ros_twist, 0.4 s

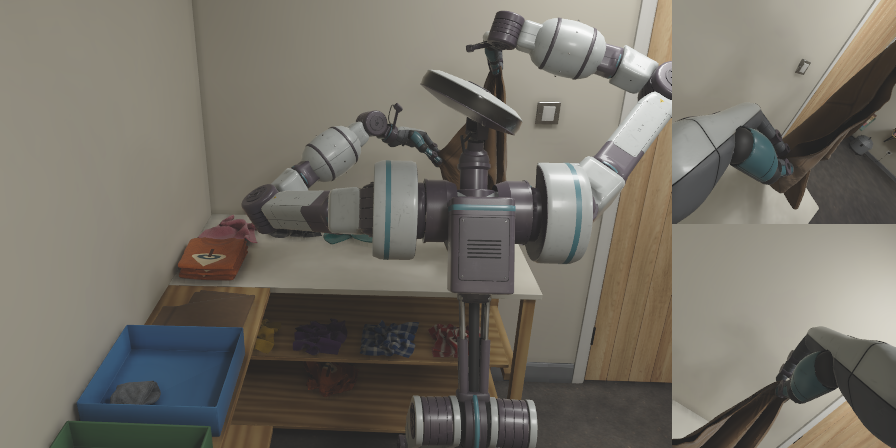R 675 -128 1480, 50 -21 -84, 87 5 50, 0, tips 21 49 154, 29 68 155, 5 63 154. L 662 27 1188, -38 -74 -56, -91 39 10, 0, tips 22 -45 154, 31 -62 155, 4 -58 153. Base. Camera -1295 239 1815, 91 6 -41, 6 -100 0

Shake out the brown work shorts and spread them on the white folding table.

right_twist: {linear: {x: 0.001, y: -0.056, z: -0.029}, angular: {x: 0.08, y: 0.03, z: 0.03}}
right_gripper: {position: 0.000}
right_thumb: {thumb_x: 0.000, thumb_y: 0.000, thumb_z: 0.000}
right_index: {index_x: 0.000, index_y: 0.000, index_z: 0.000}
right_middle: {middle_x: 0.000, middle_y: 0.000, middle_z: 0.000}
left_twist: {linear: {x: 0.000, y: 0.060, z: 0.068}, angular: {x: 0.32, y: -0.41, z: 0.20}}
left_gripper: {position: 0.000}
left_thumb: {thumb_x: 0.000, thumb_y: 0.000, thumb_z: 0.000}
left_index: {index_x: 0.000, index_y: 0.000, index_z: 0.000}
left_middle: {middle_x: 0.000, middle_y: 0.000, middle_z: 0.000}
cmd_vel: {linear: {x: 0.000, y: 0.000}, angular: {z: 0.000}}
